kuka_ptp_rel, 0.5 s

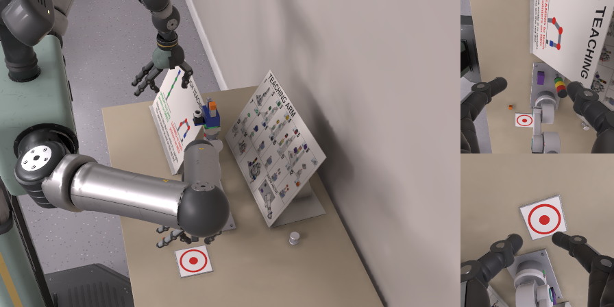R joints 107 43 -123 129 -65 -4 7, 389 -204 166, -1 0 -100, -97 25 1, 31, tips 0 -25 145, 23 98 133, 0 24 147, -23 101 131. L joints 134 50 -125 129 -74 21 -17, 420 249 323, 1 1 -100, 100 -2 1, 65, tips 0 42 145, 23 -102 129, 0 -41 147, -23 -102 129. Torso joints 701. Base. Camera 171 -1122 1432, 22 67 -71, 96 -28 3

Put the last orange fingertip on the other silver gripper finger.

R: PTP_REL {A1 -13.33, A2 -21.42, A3 2.15, A4 -1.75, A5 1.31, A6 -11.39, A7 19.73}
R: GRIP(31.6)
L: PTP_REL {A1 -0.13, A2 -0.04, A3 -0.02, A4 0.15, A5 0.11, A6 -0.21, A7 0.19}
L: GRIP(65.8)
SET_torso({t1 1.5})
